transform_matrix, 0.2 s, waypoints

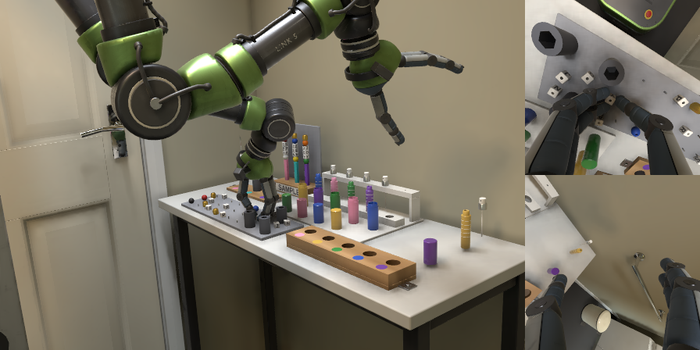R 578 -349 300, 78 -24 -58, 47 -39 79, 126, tips 0 -75 146, 12 74 147, -12 74 147. L 503 70 25, 0 0 -100, -38 92 0, 5, tips 0 12 146, 12 -12 147, -12 -10 146. Base. Camera -174 -952 416, 55 80 -24, 81 -58 -7
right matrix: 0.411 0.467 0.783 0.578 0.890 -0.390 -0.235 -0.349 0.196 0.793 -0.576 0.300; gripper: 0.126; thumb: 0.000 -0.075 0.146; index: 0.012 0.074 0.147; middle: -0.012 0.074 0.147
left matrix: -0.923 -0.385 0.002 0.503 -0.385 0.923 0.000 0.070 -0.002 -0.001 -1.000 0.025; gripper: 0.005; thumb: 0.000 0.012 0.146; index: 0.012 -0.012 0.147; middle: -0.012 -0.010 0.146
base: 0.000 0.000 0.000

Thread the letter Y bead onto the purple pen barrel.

right matrix: 0.411 0.467 0.783 0.578 0.890 -0.390 -0.235 -0.348 0.196 0.794 -0.576 0.300
left matrix: -0.923 -0.385 0.002 0.503 -0.385 0.923 -0.001 0.070 -0.002 -0.001 -1.000 0.026; gripper: 0.004; thumb: 0.000 0.011 0.145; index: 0.012 -0.011 0.146; middle: -0.012 -0.004 0.146
